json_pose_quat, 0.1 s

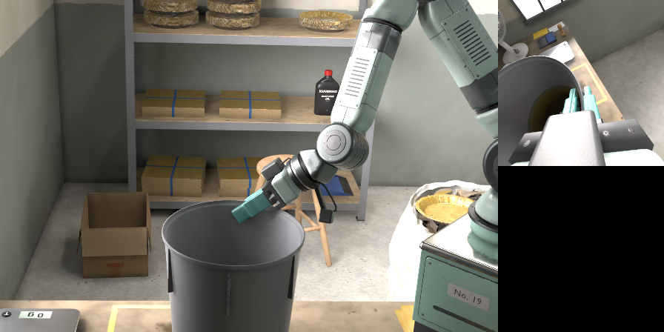R 377 284 253, 65 41 -64, 48 -87 -7, 14. Camera -478 1250 865, 61 -70 -38, -74 -67 4
{"arm": {"position": [0.377, 0.284, 0.253], "rotation": [0.134, -0.881, -0.211, -0.402], "gripper": 0.014}}

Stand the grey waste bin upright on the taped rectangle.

{"arm": {"position": [0.356, 0.299, 0.272], "rotation": [0.105, -0.865, -0.237, -0.429], "gripper": 0.000}}
